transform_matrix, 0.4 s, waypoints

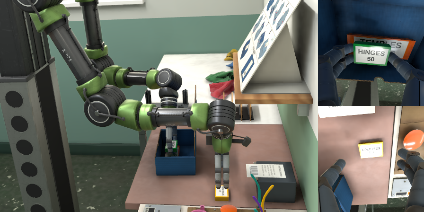R 580 -228 80, 0 0 -100, 2 -100 0, 100, tips 0 -59 145, 12 58 147, -12 58 147. L 391 2 55, 0 1 -100, 5 -100 -1, 61, tips 0 40 145, 12 -38 147, -12 -38 146. Base. Camera 599 -1331 776, -17 91 -39, 99 15 -7
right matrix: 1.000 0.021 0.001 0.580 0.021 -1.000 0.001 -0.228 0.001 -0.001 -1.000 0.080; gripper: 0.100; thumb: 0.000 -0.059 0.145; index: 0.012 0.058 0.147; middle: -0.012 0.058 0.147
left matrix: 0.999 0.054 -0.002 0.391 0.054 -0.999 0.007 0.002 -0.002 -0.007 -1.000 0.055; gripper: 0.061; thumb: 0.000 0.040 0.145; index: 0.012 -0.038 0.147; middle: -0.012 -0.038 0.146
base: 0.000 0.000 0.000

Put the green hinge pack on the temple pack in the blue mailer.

right thumb: 0.000 -0.059 0.146; middle: -0.012 0.059 0.147
left matrix: 0.998 0.055 0.002 0.393 0.055 -0.998 0.000 0.000 0.002 0.000 -1.000 0.034; gripper: 0.046; thumb: 0.000 0.029 0.145; index: 0.012 -0.028 0.146; middle: -0.012 -0.029 0.146
